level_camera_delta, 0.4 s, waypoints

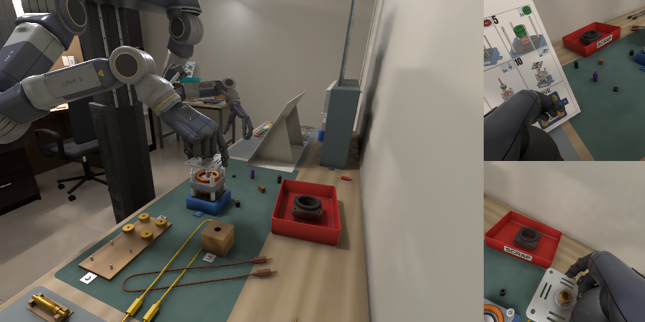R -77 212 516, 10 97 22, 92 0 -39, 49, tips 15 5 124, 15 92 126, 6 45 63, -10 42 57, -22 41 51. L -25 299 1014, -24 91 -35, -82 0 57, 95, tips 15 8 124, 21 -101 126, 4 -102 125, -13 -102 121, -28 -100 105. Base. Camera 1202, 1 39 92, 100 -2 0

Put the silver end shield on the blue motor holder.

R476498571499500501485t501522499i501478500m500500500r500501499l500501499 L500500500500500500499t500500500m500500500r500500500l500499500 B500500500
